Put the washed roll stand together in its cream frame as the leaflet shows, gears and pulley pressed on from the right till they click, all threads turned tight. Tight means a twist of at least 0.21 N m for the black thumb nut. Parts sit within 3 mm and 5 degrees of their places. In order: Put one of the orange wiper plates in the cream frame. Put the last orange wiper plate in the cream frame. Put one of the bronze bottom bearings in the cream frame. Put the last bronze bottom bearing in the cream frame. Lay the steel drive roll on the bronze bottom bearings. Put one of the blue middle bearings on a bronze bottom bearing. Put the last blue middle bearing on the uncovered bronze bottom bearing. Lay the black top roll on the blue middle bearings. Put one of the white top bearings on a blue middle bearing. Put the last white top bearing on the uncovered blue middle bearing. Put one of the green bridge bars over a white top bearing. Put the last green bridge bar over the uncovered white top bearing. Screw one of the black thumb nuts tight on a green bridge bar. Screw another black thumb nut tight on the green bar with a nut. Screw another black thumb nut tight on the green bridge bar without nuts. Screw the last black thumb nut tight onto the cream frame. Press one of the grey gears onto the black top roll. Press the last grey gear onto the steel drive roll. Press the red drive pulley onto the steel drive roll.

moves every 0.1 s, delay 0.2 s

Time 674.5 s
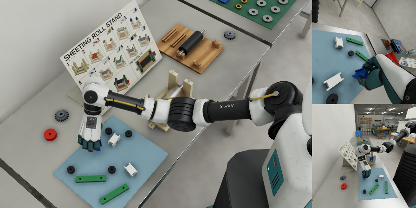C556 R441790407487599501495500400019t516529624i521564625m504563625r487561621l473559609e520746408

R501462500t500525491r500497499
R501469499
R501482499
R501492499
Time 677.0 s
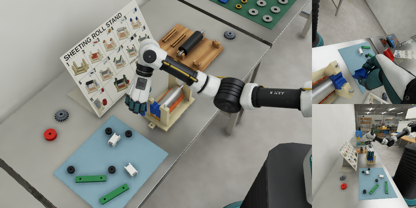C556 R483775436488599503478500402019t515529624i521564625m504563625r488562621l473559609e560743425

R503490502498502504500
R503483505496504507500
R505475508495505509500
R507471509496506509500
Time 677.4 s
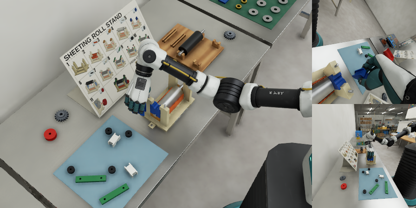C556 R483773436485599502477498403019t515529624i521564625m504563625r488562621l473559609e562744427

R509472510499506507500
R510473511502506505500
R515470515502506502500
R522465518499507500500
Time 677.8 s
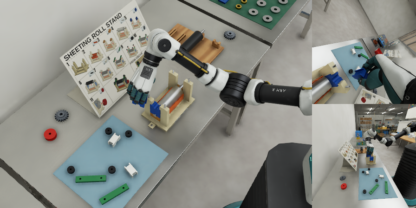C556 R485763441474597500470492405019t515529624i521564625m504563625r488562621l473559609e569746435

R532465520495507496500
R540471520493506493500
R544484522495506491500
R544499524499506490500
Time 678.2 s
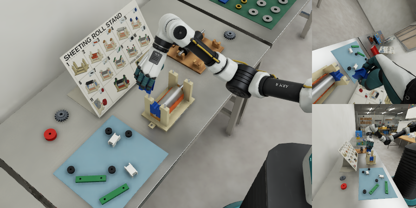C556 R495750448476597500461490409019t515529624i521564625m504563625r488562621l473559609e578743447

R540514527505507489500
R535523528510507490500
R531528528514507490500
R527527526515506492500
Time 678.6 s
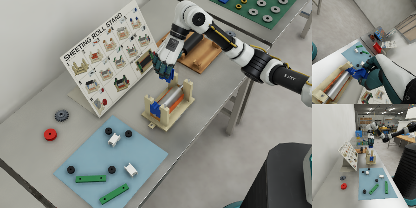C556 R512752459490599503451498413019t515529624i521564625m504563625r488562621l473559609e593741457

R519526518511504494500
R511524509506502497500
R504515503
hold
